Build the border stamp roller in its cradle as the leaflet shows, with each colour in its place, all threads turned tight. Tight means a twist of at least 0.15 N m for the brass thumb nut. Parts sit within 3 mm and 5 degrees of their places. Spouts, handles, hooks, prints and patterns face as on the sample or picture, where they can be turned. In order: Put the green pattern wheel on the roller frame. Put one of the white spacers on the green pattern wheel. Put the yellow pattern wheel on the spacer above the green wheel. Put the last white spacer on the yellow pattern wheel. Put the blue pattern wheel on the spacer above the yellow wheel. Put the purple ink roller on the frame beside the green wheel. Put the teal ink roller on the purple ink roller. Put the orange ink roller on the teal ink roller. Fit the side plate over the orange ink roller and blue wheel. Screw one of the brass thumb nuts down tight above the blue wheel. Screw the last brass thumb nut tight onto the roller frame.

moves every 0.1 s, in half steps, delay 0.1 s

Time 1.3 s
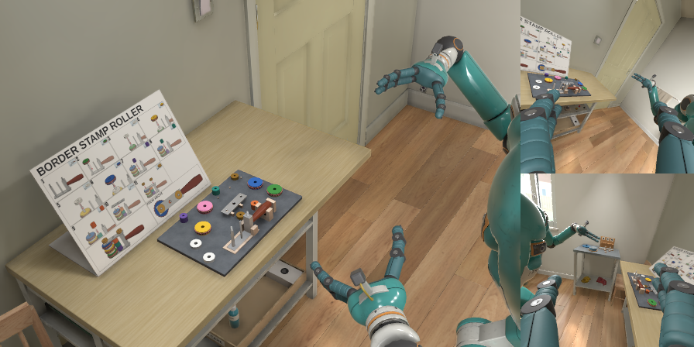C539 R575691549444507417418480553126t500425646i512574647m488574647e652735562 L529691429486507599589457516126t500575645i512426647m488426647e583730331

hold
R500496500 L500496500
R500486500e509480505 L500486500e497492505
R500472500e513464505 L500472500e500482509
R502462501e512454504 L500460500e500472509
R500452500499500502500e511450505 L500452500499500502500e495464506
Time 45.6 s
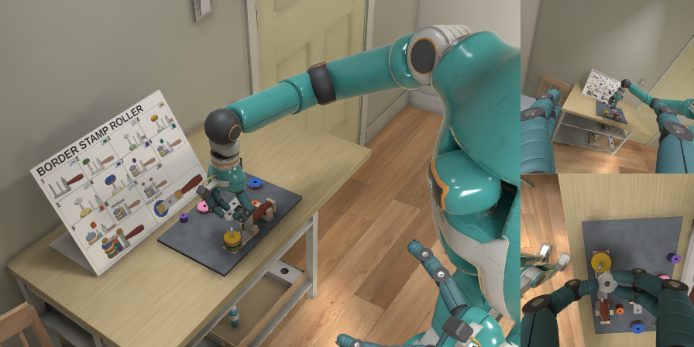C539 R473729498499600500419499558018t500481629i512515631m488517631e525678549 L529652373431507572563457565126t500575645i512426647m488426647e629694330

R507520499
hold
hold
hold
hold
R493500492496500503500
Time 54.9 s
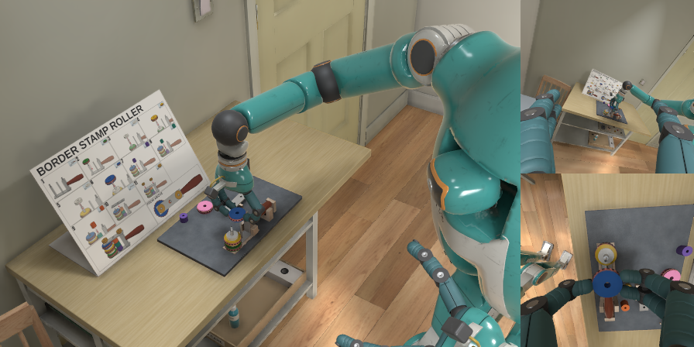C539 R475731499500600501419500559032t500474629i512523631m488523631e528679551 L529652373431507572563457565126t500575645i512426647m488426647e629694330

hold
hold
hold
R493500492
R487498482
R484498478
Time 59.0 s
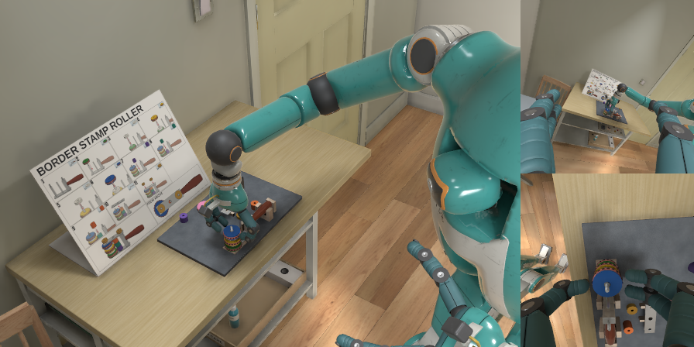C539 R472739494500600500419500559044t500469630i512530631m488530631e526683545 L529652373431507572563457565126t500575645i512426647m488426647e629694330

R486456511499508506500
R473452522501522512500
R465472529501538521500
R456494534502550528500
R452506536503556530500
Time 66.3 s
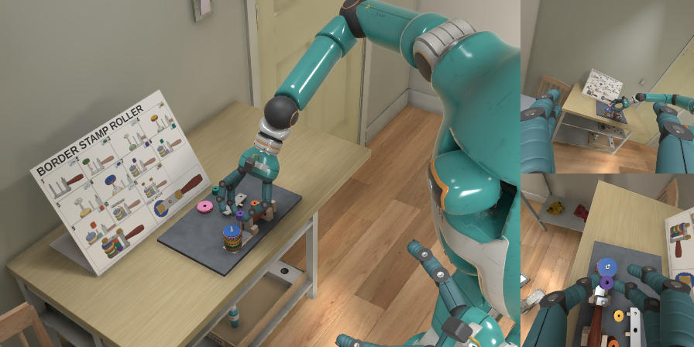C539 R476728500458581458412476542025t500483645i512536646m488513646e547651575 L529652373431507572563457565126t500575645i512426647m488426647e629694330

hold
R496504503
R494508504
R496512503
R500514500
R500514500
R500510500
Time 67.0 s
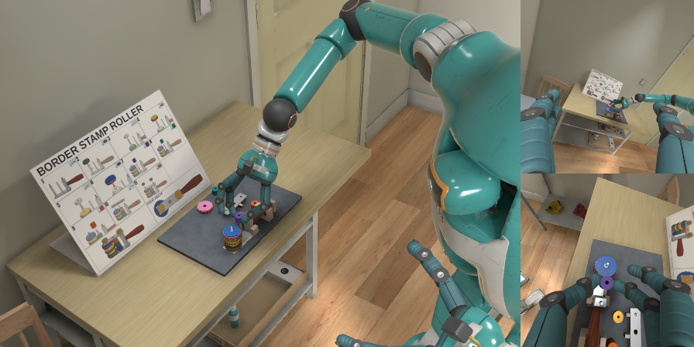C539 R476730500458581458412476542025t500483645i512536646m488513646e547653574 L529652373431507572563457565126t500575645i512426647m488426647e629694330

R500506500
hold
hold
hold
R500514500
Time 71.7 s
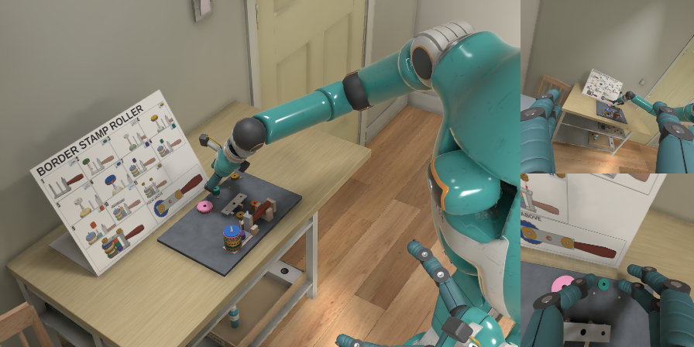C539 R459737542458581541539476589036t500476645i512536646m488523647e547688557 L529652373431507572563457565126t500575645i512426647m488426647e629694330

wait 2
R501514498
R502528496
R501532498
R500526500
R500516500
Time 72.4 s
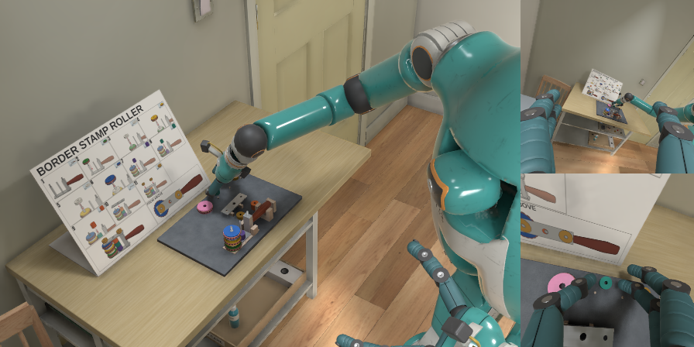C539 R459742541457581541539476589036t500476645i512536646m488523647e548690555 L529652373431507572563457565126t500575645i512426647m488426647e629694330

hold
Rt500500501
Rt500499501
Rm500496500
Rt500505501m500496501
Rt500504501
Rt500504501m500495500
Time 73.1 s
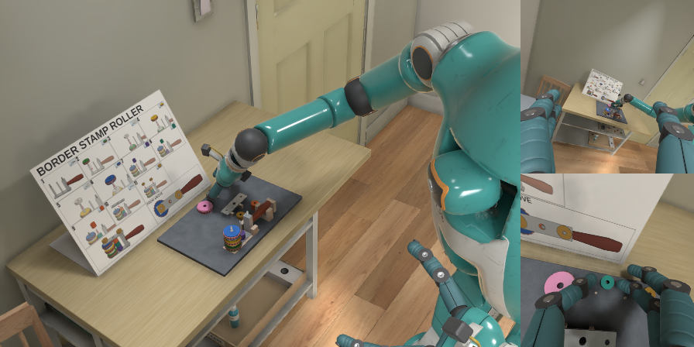C539 R459743541457581540539476589033t500478646i512536646m488520647e548691555 L529652373431507572563457565126t500575645i512426647m488426647e629694330

Rm500494499
Rm500494499
Rm500495499
hold
Rm500498500
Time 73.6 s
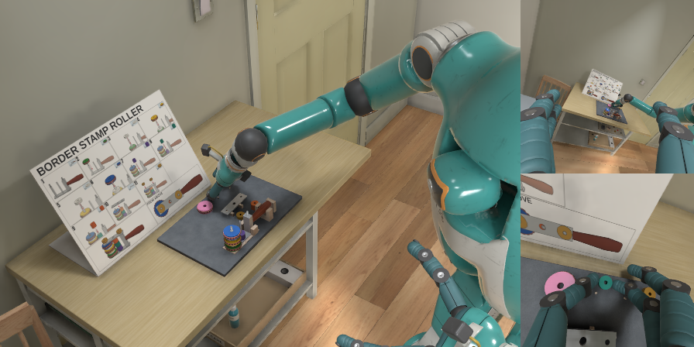C539 R459743541457581540539476589028t500480647i512536646m488513647e548691555 L529653373431507572563457565126t500575645i512426647m488426647e629694330

hold
Rm500498500
Rm500497500
Rm500496499
R500500500m500496499
R500492500
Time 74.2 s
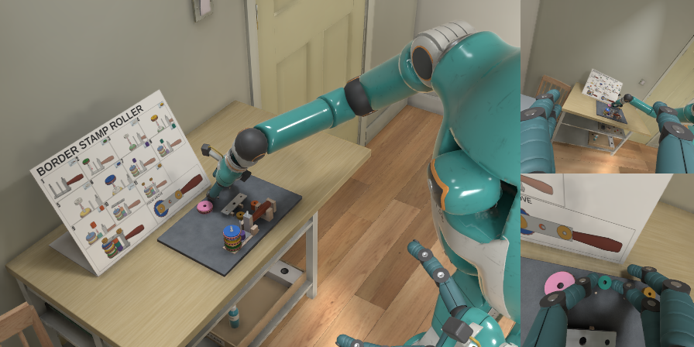C539 R459743541457581540539476589027t500480647i512536646m488511647e548691555 L529652373431507572563457565126t500575645i512426647m488426647e629694330

R501480498500498500500m500497498
R507470481499482502500t500502500m500498498e508480520
R516470463500466500500t500503500m500499498e520472532
R525474450500450500500m500500499e526468538
R530478441500440500500t500504500e530462542
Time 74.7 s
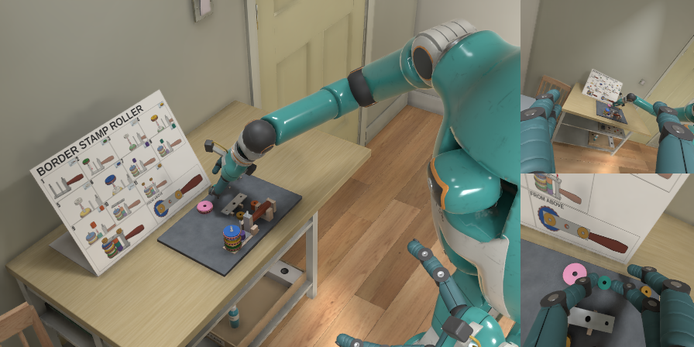C539 R461737536451581532523476594027t500480647i512536646m488511646e550687559 L529652373431507572563457565126t500575645i512426647m488426647e629694330

R529476438500436500500m500500501e526454542
R527478438500436500500m500498501e517450538
R527480438500436500500e509446536
R527478438500436500500e502440532
R527476438500434500500e492432529
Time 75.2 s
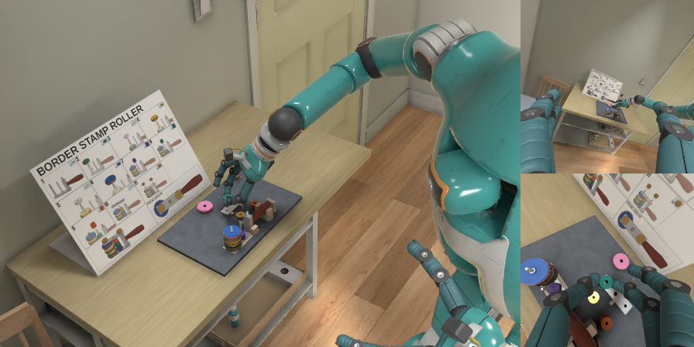C539 R469731518441581498464476590026t500482648i512536646m488513648e556675569 L529653373431507572563457565126t500575645i512426647m488426647e629694330

R526476439500436500500e481428524
R524482443500440500500
R520482447498446499500
R514498464498464499500
R507512481500482500500
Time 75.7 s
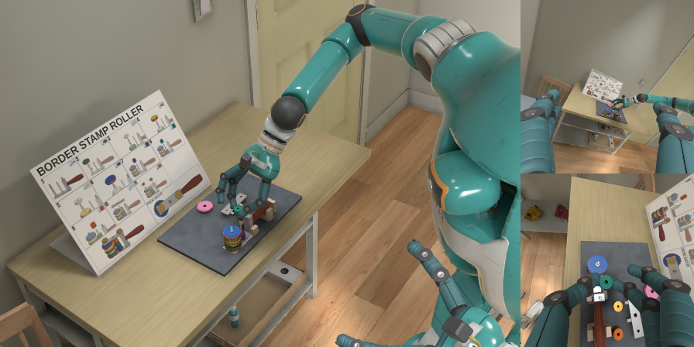C539 R475726501451581467422476558026t500482648i512536646m488513648e551657575 L529652373431507572563457565126t500575645i512426647m488426647e629694330

R504512493
hold
hold
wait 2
R496502503
R496504504
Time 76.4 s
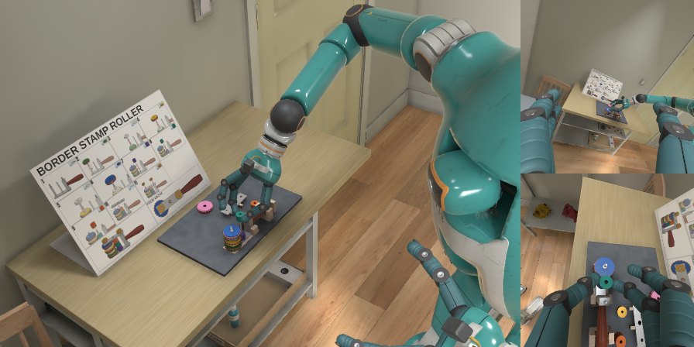C539 R476728500452581465419476554026t500482648i512536646m488513648e549656574 L529652373431507572563457565126t500575645i512426647m488426647e629694330

R498506504
R499506502
R500508500
R500508500
R500510500
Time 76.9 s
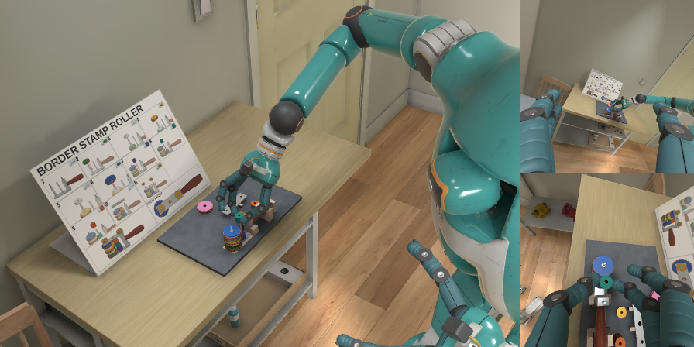C539 R476729500453581465419476554026t500482648i512536646m488513648e549657574 L529652373431507572563457565126t500575645i512426647m488426647e629694330

R500510500
hold
hold
hold
R500510500
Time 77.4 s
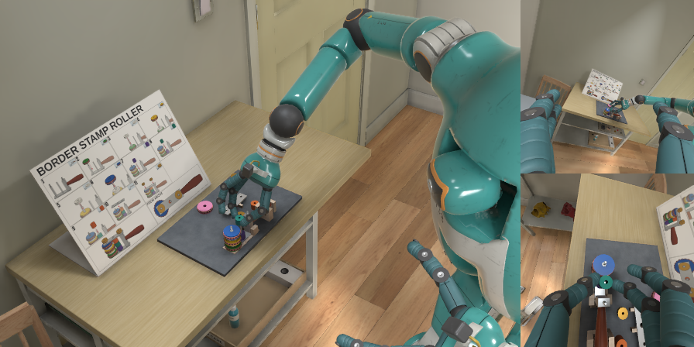C539 R475731500452581465419476554026t500482648i512536646m488513648e549659574 L529652373431507572563457565126t500575645i512426647m488426647e629694330

R500522500
R500530500
R499530502
R500524500
R500516500
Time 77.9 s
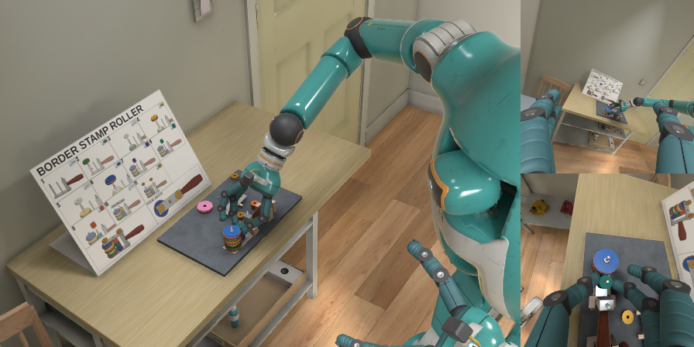C539 R476737500453581465419476554026t500482648i512536646m488513648e550663573 L529652373431507572563457565126t500575645i512426647m488426647e629694330

R498508499
hold
R500500500
hold
Rt500494499m500504499
Rt500496498
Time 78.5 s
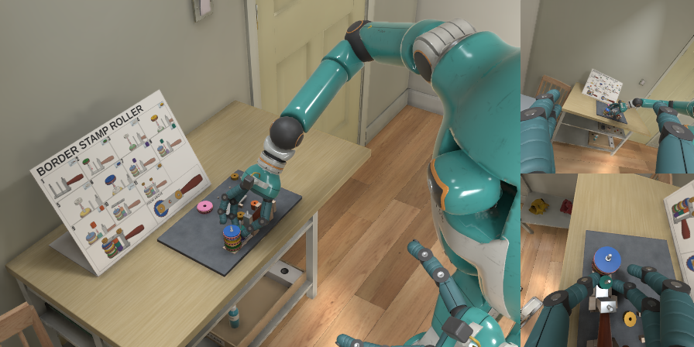C539 R475739500453581465419476554026t500482648i512536646m488513648e550665572 L529652373431507572563457565126t500575645i512426647m488426647e629694330

Rt500496498
Rt500494499m500505500
Rt500496500m500505500
Rt500498500m500505500
Rt500501500m500504500
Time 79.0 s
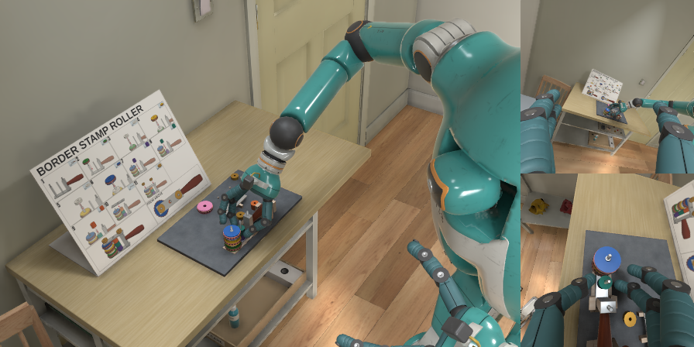C539 R475739500453581465419476554036t500474646i512536646m488518647e550665572 L529652373431507572563457565126t500575645i512426647m488426647e629694330

Rm500503500
hold
hold
R500484500
R501466503500502500500
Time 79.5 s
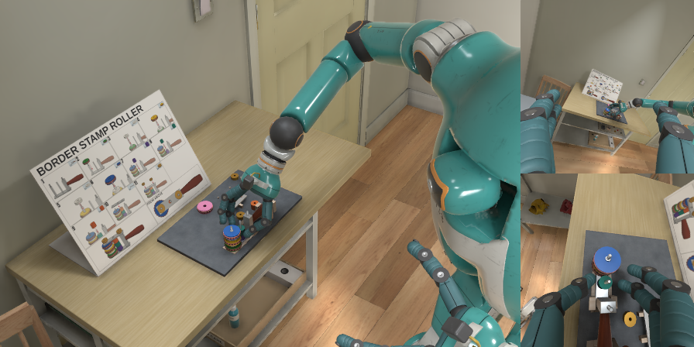C539 R475738500453581465419476554037t500475646i512536646m488522647e550665572 L529652373431507572563457565126t500575645i512426647m488426647e629694330

R504454513500510496500
R509450522499522488500e500454513
R507462526498540481500e499476506
R506478528497554474500e496502498
R508490529497560471500e492514494
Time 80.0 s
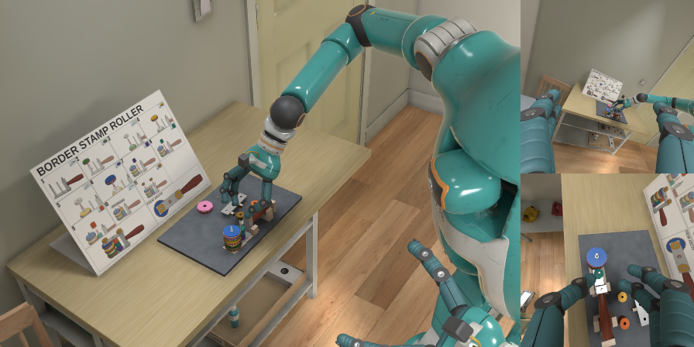C539 R477727505454585475432485572037t500475646i512536646m488523647e550657575 L529652373431507572563457565126t500575645i512426647m488426647e629694330

R507492530497562471500e487512491
R506494532497560471500
R506494532498560472500
R506496532499562470500
R506496532497562471500
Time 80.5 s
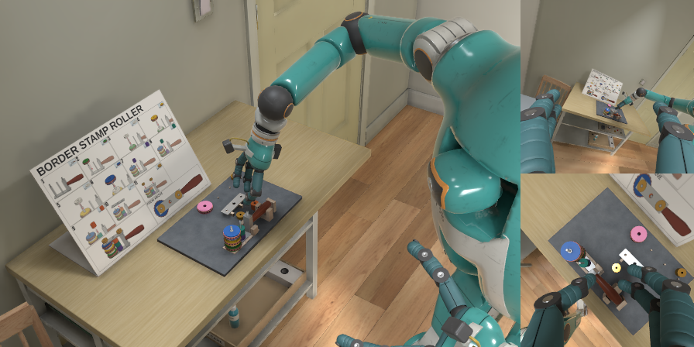C539 R480726515471595495481499598037t500475646i512536646m488523647e547660572 L529653373431507572563457565126t500575645i512426647m488426647e629694331

R506498532497560471500
R506498532497560471500
R503502533498560472500
R504514531498556472500
R505536525499534484500
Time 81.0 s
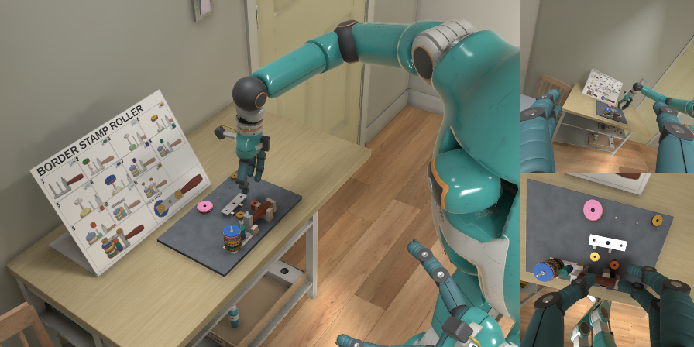C539 R482726524497600502539499592037t500475646i512536646m488523647e542663569 L529652373431507572563457565126t500575645i512426647m488426647e629694330

R505554521500512496500e508516497
R503552513500502500500
R501540503
R500522500
hold
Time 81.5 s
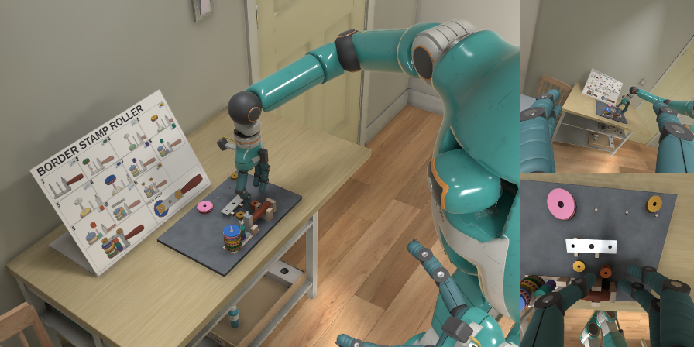C539 R483738527503600501548497588037t500475646i512536646m488523647e543668567 L529652373431507572563457565126t500575645i512426647m488426647e629694330

hold
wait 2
R497512501
R496526500
R496530500
R498524499
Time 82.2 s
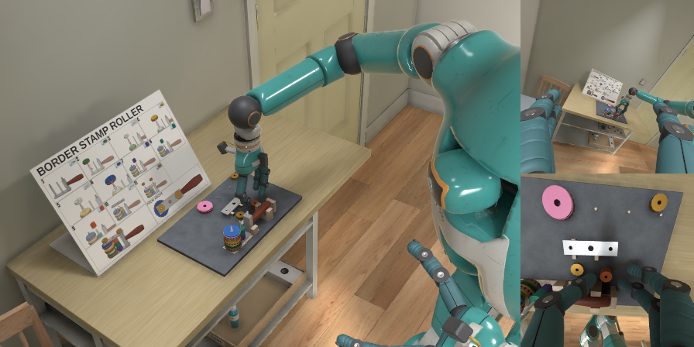C539 R483741527502600502548497588037t500475646i512536646m488523647e543670566 L529652373431507572563457565126t500575645i512426647m488426647e629694330

R500514500
hold
hold
Rt500507499m500496500
Rm500496501
hold
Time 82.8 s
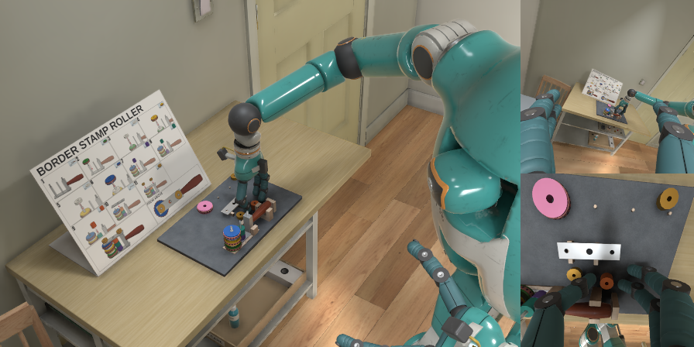C539 R482744527502600502548498588036t500476646i512536646m488522647e543672566 L529652373431507572563457565126t500575645i512426647m488426647e629694330

Rt500503500m500496500
Rm500494499
Rm500494499
Rm500494499
hold
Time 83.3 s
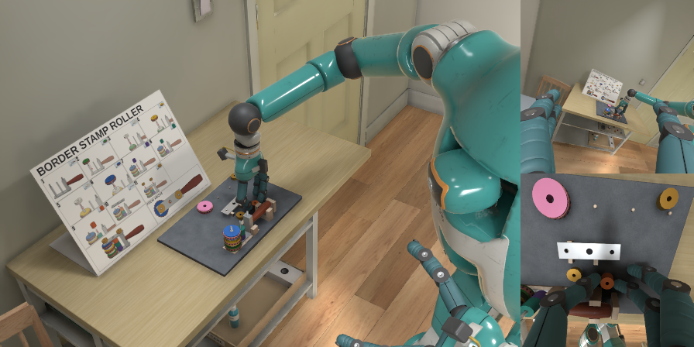C539 R482744527502600502548498588026t500482645i512536646m488515647e543672566 L529652373431507572563457565126t500575645i512426647m488426647e629694330

Rm500495500
Rt500501500m500495500
Rt500502500
Rt500503499m500494498
R500500500t500504499m500494497
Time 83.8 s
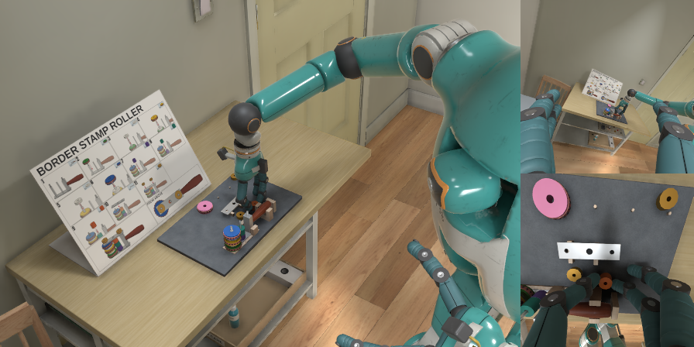C539 R482744527502600502548498588025t500482646i512536646m488512648e543672566 L529652373431507572563457565126t500575645i512426647m488426647e629694330

R500490500t500505498
R500478500
R500456500
R499440497501498498500
R496442485501482498500
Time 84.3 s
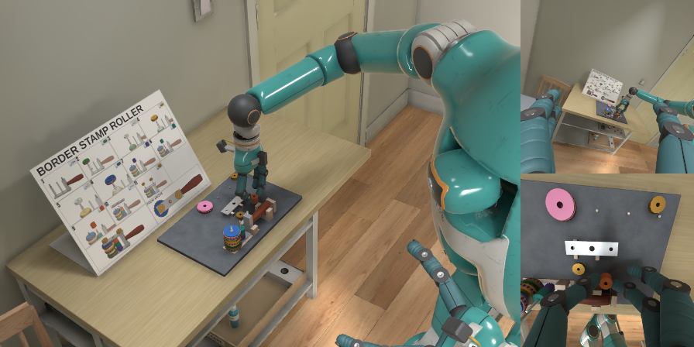C539 R482737527502600502548497588025t500483645i512536646m488512647e543669567 L529652373431507572563457565126t500575645i512426647m488426647e629694330

R492456471500464500500
R490474466500452500500
R491486464500442500500
R491492464500438500500
R491494464500438500500
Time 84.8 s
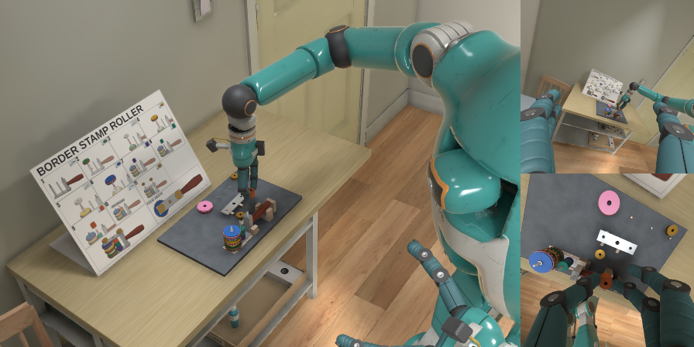C539 R480728519502600503508497600024t500483645i512536646m488512647e537665566 L529653373431507572563457565126t500575645i512426647m488426647e629694330

R492496462500440500500
R490496461500440500500
R489496463500438500500
R491494464499438502500
R491494464499440502500
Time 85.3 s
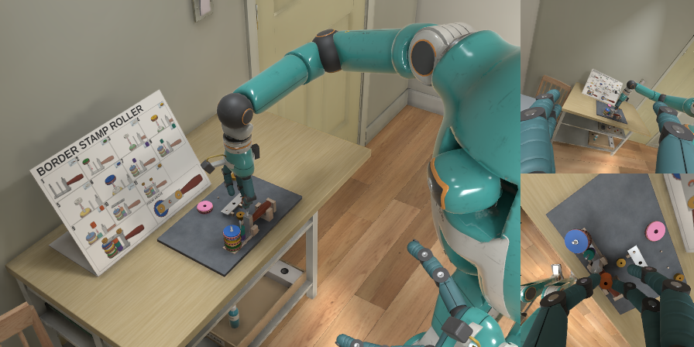C539 R477726509500600503451497587024t500483645i512536646m488512647e530665561 L529652373431507572563457565126t500575645i512426647m488426647e629694330

R491496464500440500500
R492498467500442500500
R492500471500450500500
R495510479500468500500
R497516487500486500500
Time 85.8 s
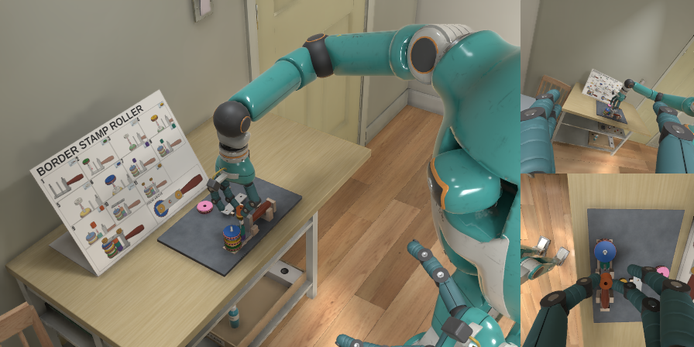C539 R475726500498600502414497552024t500483645i512536646m488512647e524665556 L529652373431507572563457565126t500575645i512426647m488426647e629694330

R498512495500496500500
hold
hold
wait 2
R499504502
R497506501
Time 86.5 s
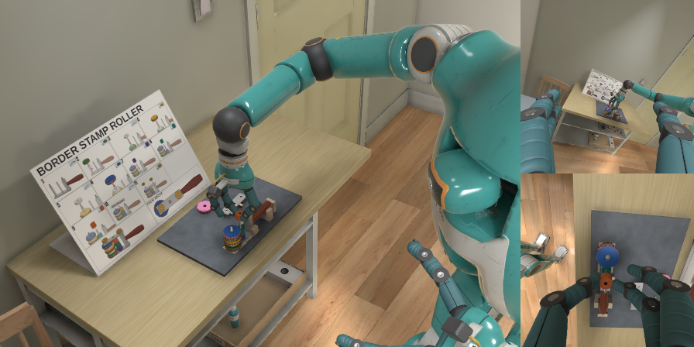C539 R475728499498600502413497548024t500483645i512536646m488512647e523666555 L529652373431507572563457565126t500575645i512426647m488426647e629694330

R498510499
R500512500
R502512501
R499510502
hold
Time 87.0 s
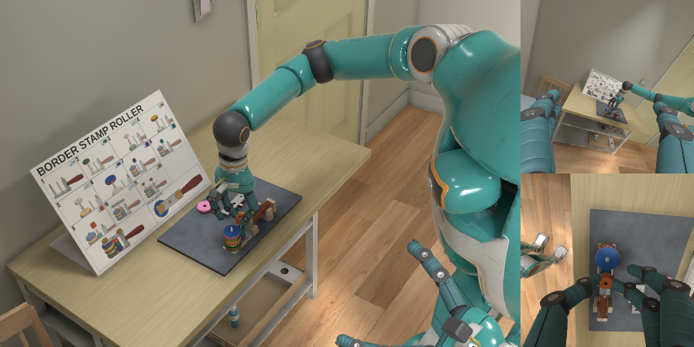C539 R475731499498600502413497548024t500483645i512536646m488512647e524667555 L529652373431507572563457565126t500575645i512426647m488426647e629694330

R500502500
hold
hold
R500510500
R500520500
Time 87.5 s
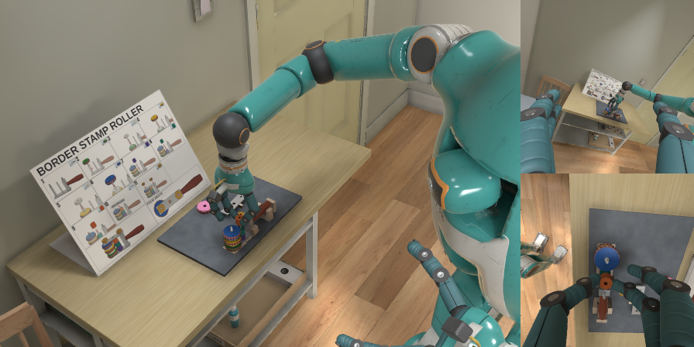C539 R475732499498600502413497548024t500483645i512536646m488512647e524668554 L529652373431507572563457565126t500575645i512426647m488426647e629694330

R500520500
R500514500
R500508500
hold
hold
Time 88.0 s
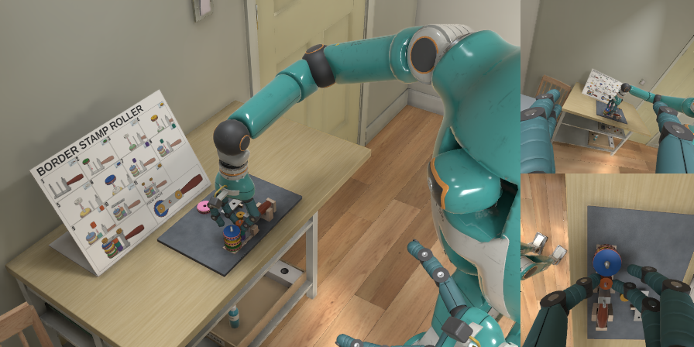C539 R475736499498600502413497548024t500483645i512536646m488512647e524670554 L529652373431507572563457565126t500575645i512426647m488426647e629694330

Rt500494499m500504499
Rt500495499
hold
Rt500495500m500505500
Rt500497501m500506501
Rt500498501m500506501
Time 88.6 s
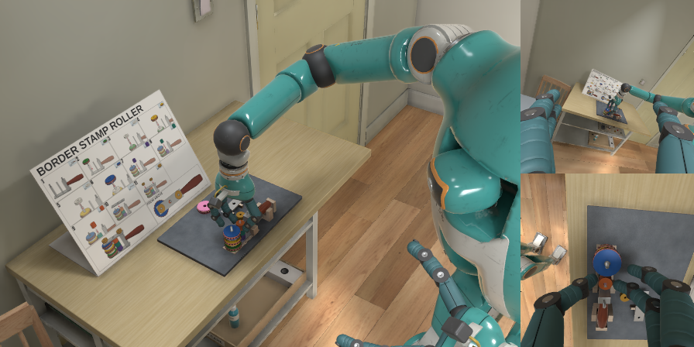C539 R475736499498600502413497548032t500477644i512536646m488516646e524670554 L529652373431507572563457565126t500575645i512426647m488426647e629694330

Rt500500501m500505501
Rm500503500
hold
hold
R500488500
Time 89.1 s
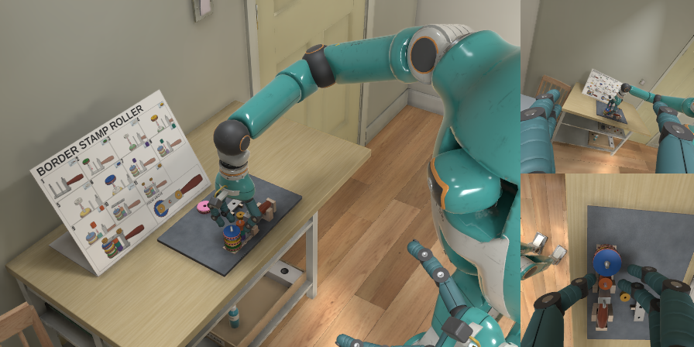C539 R475736499498600502413497548036t500476646i512536646m488522647e524670554 L529652373431507572563457565126t500575645i512426647m488426647e629694330

R501472503
R499456515
R497450532
R492466561498504499500
R488492581496508498500e527458540
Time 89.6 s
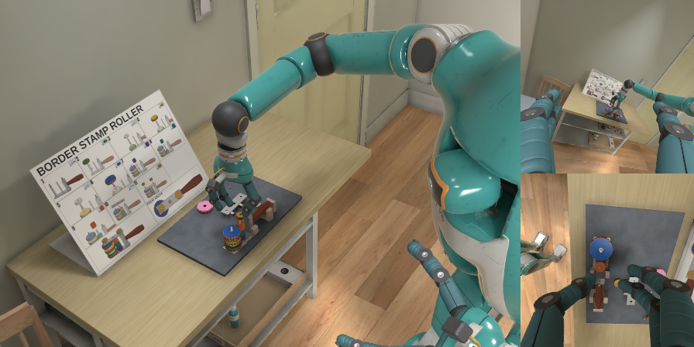C539 R474726504498600502413497549036t500476646i512536646m488523647e525664557 L529652373431507572563457565126t500575645i512426647m488426647e629694330

R486508589496508498500
R488516586498508499500
R489532571
R494548548500504500500
R497546523
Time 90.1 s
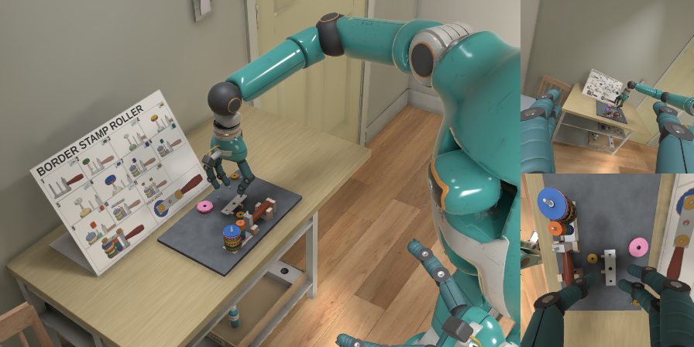C539 R471731526500600500416500555036t500476646i512536646m488523647e532657566 L529652373431507572563457565126t500575645i512426647m488426647e629694330

R499534506500500500500
R500518500
hold
hold
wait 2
Rt500487495i500499489m500513489
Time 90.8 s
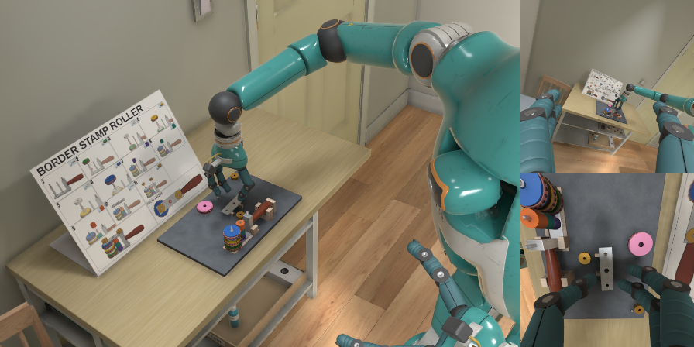C539 R471737528500600500416500555036t500476646i512536646m488523647e533661565 L529652373431507572563457565126t500575645i512426647m488426647e629694330

Rt500490489i500496484m500509484
Rt500493485i500496486
Rt500501488i500493492m500498492
Rt500503493i500498498m500499498
Rt500503497i500496499m500495499
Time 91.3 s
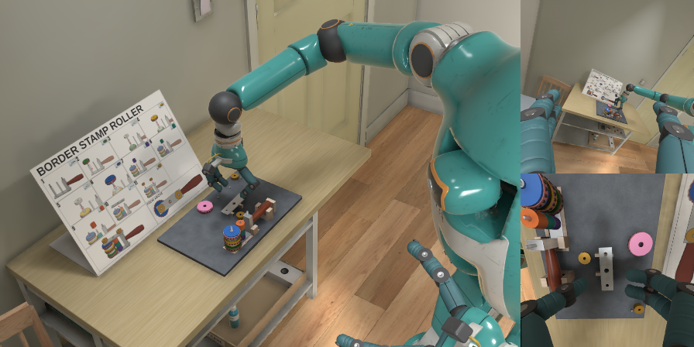C539 R471737528500600500416500555044t500468631i512529631m488529631e533661565 L529652373431507572563457565126t500575645i512426647m488426647e629694330

Rt500502499i500496500
Rt500499503i500498499m500498499
Rt500503500i500498500m500498500
Ri500499500
R500506500
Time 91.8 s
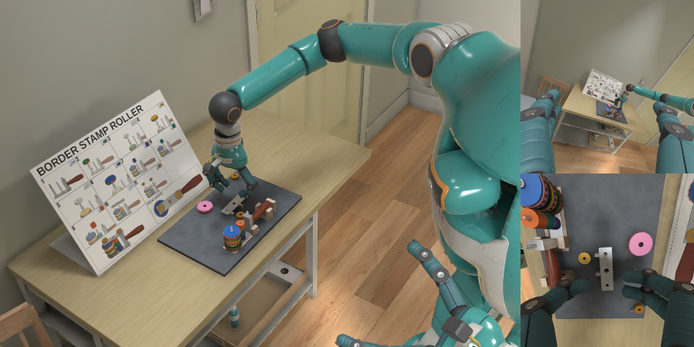C539 R471737528500600500416500555037t500472631i512526630m488525630e533661565 L529652373431507572563457565126t500575645i512426647m488426647e629694330

R500514500
R500526500t500501500
R498538499
R499538497
R498526499
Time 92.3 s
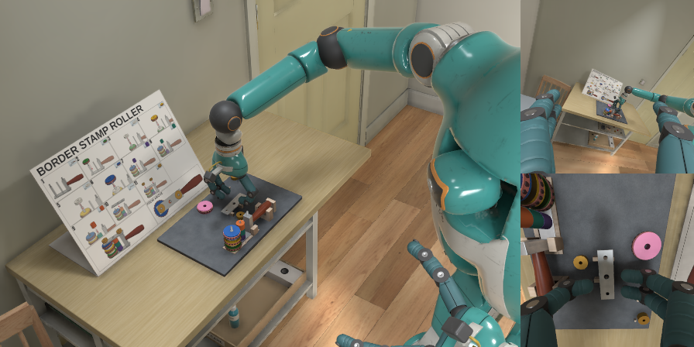C539 R471744528500600500417500555034t500474629i512525631m488525631e533664564 L529652373431507572563457565126t500575645i512426647m488426647e629694330

R500516500
hold
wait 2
Rt500504500i500495500m500495500
hold
Rt500504500i500495500m500495500
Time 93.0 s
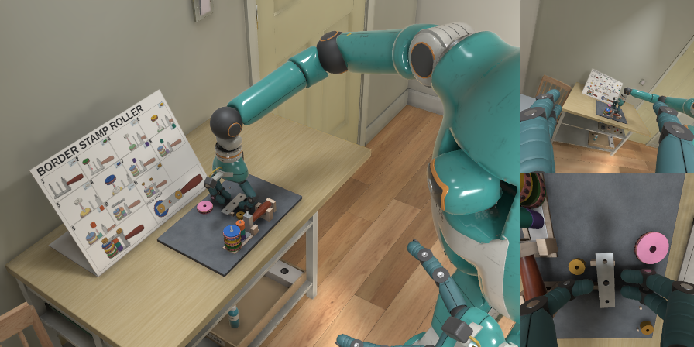C539 R471747528500600500416500555033t500475629i512524631m488524631e533667563 L529652373431507572563457565126t500575645i512426647m488426647e629694330

Rt500503500i500495500m500495500
Ri500495500m500495500
Rt500503500i500495500m500495500
Rt500503500i500495500m500495500
Rt500504500i500495500m500495500
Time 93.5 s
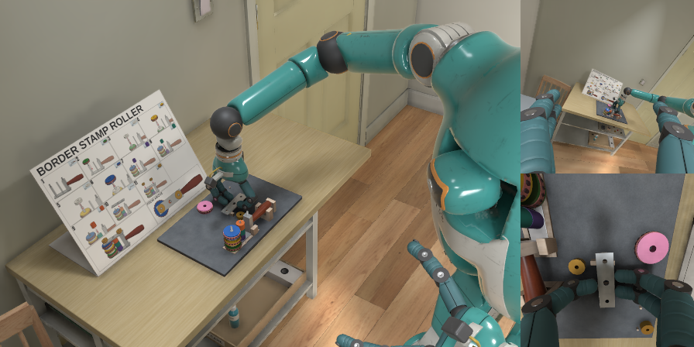C539 R471747528500600500416500555020t500479629i512517631m488516631e533666563 L529652373431507572563457565126t500575645i512426647m488426647e629694330

Rt500504500i500495500m500495500
Rt500500499i500499499m500499499
Rt500502498i500498498m500498498
hold
R500496500t500504498i500497499m500497498
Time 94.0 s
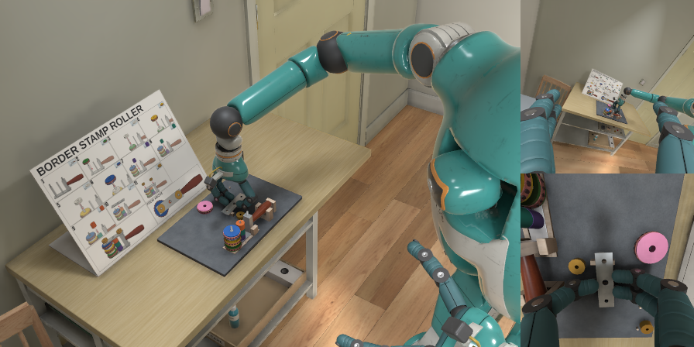C539 R471747528500600500416500555016t500481629i512514630m488514630e533666563 L529653373431507572563457565126t500575645i512426647m488426647e629694330

R500484500m500497499
R500464496500502500500t500505498
R502442487m500496499
R503438463i500496498
R505452428501502498500t500506498i500495498m500495498
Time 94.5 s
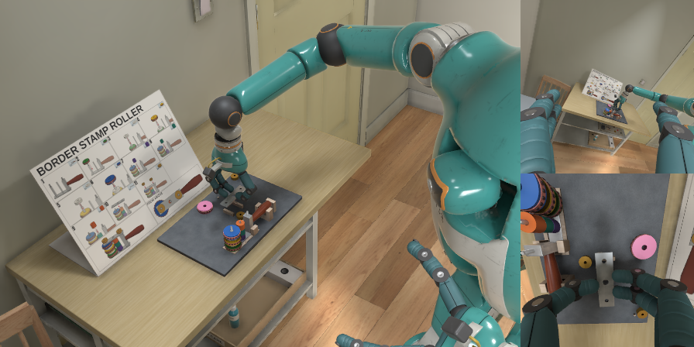C539 R471737526500600500417500556016t500481629i512514631m488514631e533663564 L529652373431507572563457565126t500575645i512426647m488426647e629694330

R506468409501504498500
R504474408500506500500
R505486428
R504506457
R502514479498500499500
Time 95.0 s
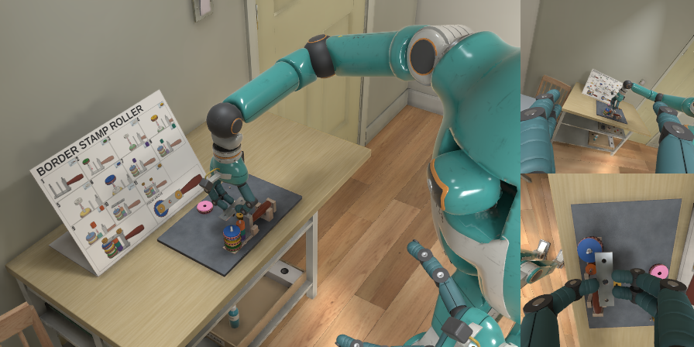C539 R472730504500600500419499558015t500481630i512513631m488513631e525666557 L529652373431507572563457565126t500575645i512426647m488426647e629694330

hold
hold
hold
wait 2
R506500496
R511500492
